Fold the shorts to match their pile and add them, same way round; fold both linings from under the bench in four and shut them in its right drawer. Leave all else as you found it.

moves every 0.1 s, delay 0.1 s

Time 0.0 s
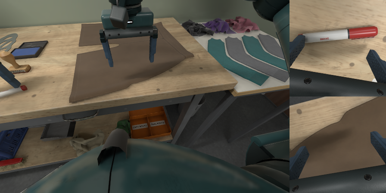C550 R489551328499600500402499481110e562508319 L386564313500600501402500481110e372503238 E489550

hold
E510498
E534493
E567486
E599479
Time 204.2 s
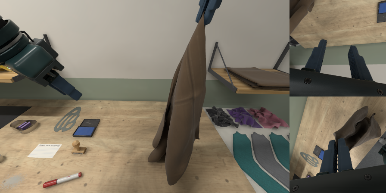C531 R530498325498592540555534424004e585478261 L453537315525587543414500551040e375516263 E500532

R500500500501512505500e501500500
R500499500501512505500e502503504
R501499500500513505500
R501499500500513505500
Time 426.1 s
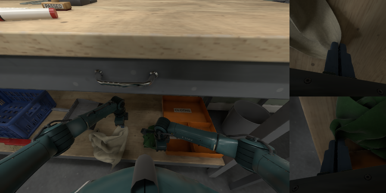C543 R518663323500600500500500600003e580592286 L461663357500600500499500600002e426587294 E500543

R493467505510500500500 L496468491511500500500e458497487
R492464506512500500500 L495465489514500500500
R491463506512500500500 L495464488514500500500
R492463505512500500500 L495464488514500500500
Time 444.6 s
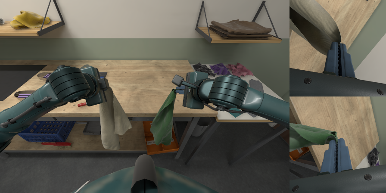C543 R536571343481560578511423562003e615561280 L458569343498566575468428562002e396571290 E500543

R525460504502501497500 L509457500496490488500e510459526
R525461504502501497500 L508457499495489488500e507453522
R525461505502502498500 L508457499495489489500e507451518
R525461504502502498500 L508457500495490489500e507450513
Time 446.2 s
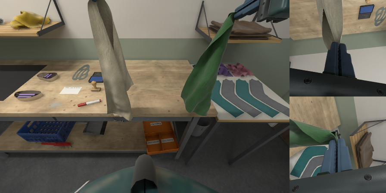C543 R565509348496553585503415553003e617532282 L468500340498582557404483521002e410498293 E500543

R512468504502501497500 L504463498498487490500e516467481
R512467504503502497500 L504463498498487490500e518469481
R511469503 L504466498498488491500e520471482
R506481502502501499500 L502479499499492494500e513483488
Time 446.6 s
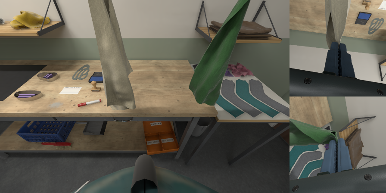C543 R570495350499550586501414550003e614525284 L470484340500585553400498502002e418484285 E500543

R502494501501500499500 L501493500e505494496
hold
hold
hold
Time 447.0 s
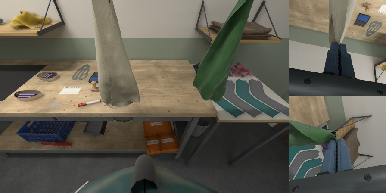C543 R570494350500550587500413550003e614524284 L470483340500585553400500500002e419483283 E500543

hold
L499500501
R500500501
hold
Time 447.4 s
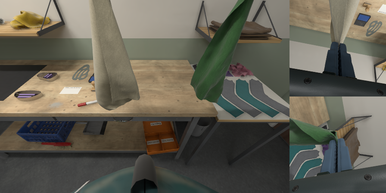C543 R570494350500550587500413550003e614525284 L470483340500585553400500500002e418483283 E500543

hold
hold
B501500500
B506501500
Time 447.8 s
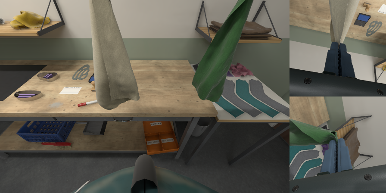C543 R570494350500550587500413550003e614525284 L470483340500585553400500500002e418483283 E500543

B518502500
B532503500
L500502505499500500500 B545505500
L500502505 B554506500
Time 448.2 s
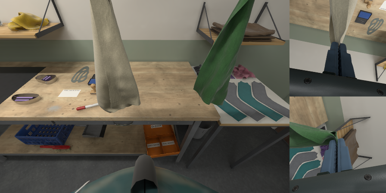C543 R570493350500550587500413550003e613525285 L470482340500585553400500500002e418483284 E500543

B559506500
B559506500
B556506500
B548505500
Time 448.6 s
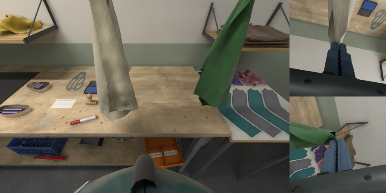C543 R570494350500550587500413550003e613524284 L470483340500585553400500500002e419483283 E500543

B539504500
B525503500
B510501500
hold
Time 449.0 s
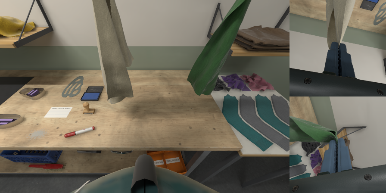C543 R570494350500550586500414550003e614524283 L470483340500585553400500500002e419483283 E500543

hold
hold
hold
hold
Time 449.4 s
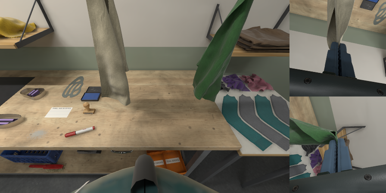C543 R570494350500550587500413550003e614525284 L470483340500585553400500500002e419483283 E500543

hold
hold
E500499
E500489
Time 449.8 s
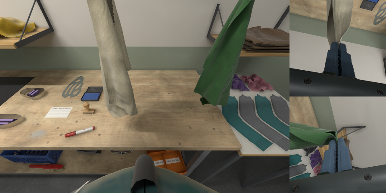C543 R570494350500550587500413550003e614525284 L470483340500585553400500500002e419483284 E500543

E500473
E500463
E500468
hold
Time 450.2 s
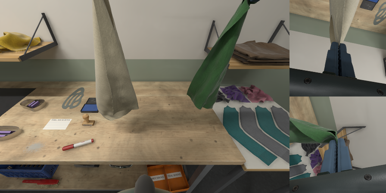C536 R570496349500550587500413550003e614527283 L470485339500585553400500500002e419485282 E500536

hold
hold
hold
hold
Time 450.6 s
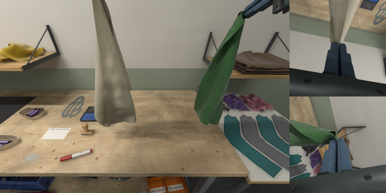C534 R570497349500550587500413550003e614528282 L470486339500585553400500500002e419486282 E500534

hold
hold
hold
hold
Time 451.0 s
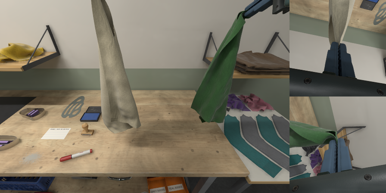C534 R570497349500550587500413550003e614528282 L470486339500585553400500500002e419486282 E500534

hold
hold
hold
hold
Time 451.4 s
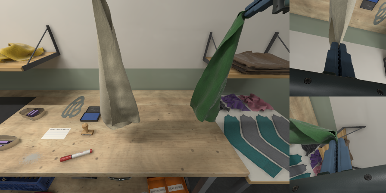C534 R570497349500550587500413550003e614528282 L470486339500585553400500500002e419486282 E500534

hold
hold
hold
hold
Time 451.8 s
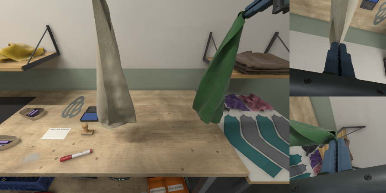C534 R570497349500550587500413550003e614528282 L470486339500585553400500500002e419486282 E500534

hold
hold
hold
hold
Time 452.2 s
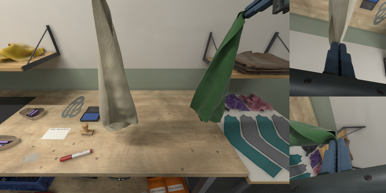C534 R570497349500550587500413550003e614528282 L470486339500585553400500500002e419486282 E500534

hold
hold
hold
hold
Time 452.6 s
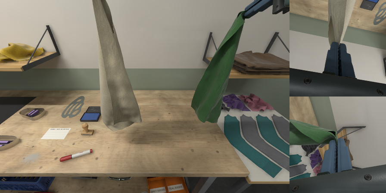C534 R570497349500550587500413550003e614528282 L470486339500585553400500500002e419486282 E500534

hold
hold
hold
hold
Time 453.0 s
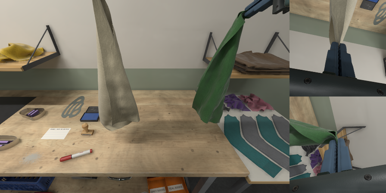C534 R570497349500550587500413550003e614528282 L470486339500585553400500500002e419486282 E500534

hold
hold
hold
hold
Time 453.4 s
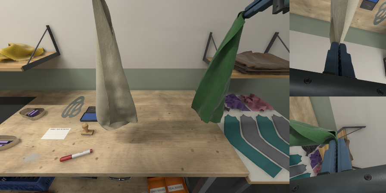C534 R570497349500550587500413550003e614528282 L470486339500585553400500500002e419486282 E500534

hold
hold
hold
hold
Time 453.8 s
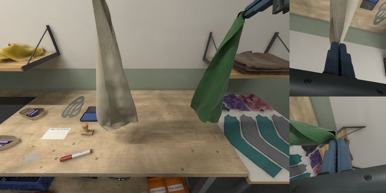C534 R570497349500550587500413550003e614528282 L470486339500585553400500500002e419486282 E500534

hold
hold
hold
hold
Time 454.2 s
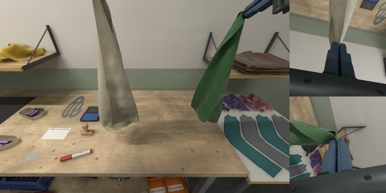C534 R570497349500550587500413550003e614528282 L470486339500585553400500500002e419486282 E500534

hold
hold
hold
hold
